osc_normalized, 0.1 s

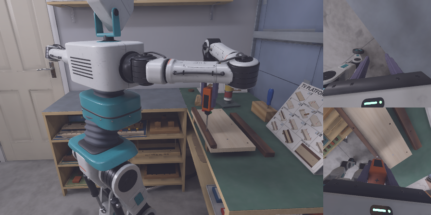R 372 -305 214, -2 -1 -100, 0 -100 1, 42. L 296 420 97, 0 0 -100, 96 27 0, 60. Base. Camera -416 -759 542, 67 65 -36, 69 -73 -2

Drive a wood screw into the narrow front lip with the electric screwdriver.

[0.000, 0.000, 0.000, 0.000, 0.000, 0.000, 0.50, 0.000, 0.000, 0.000, 0.000, 0.000, 0.000, 0.06, 0.000, 0.000, 0.000]
